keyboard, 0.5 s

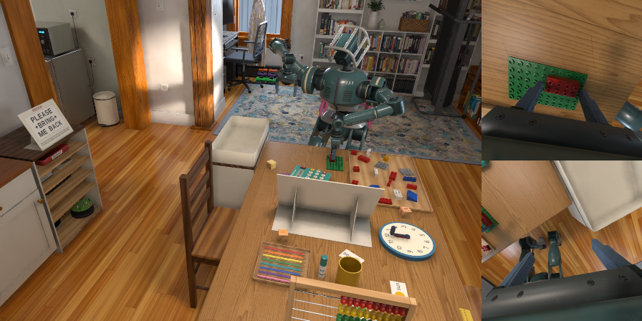R 288 714 2110, 0 100 0, -85 0 53, 110. L 554 987 1821, 0 100 0, 21 0 98, 70. Base. Camera 1768, 1 49 87, 100 -1 0

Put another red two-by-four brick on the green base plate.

L> d58 r32 s39 q16 x25
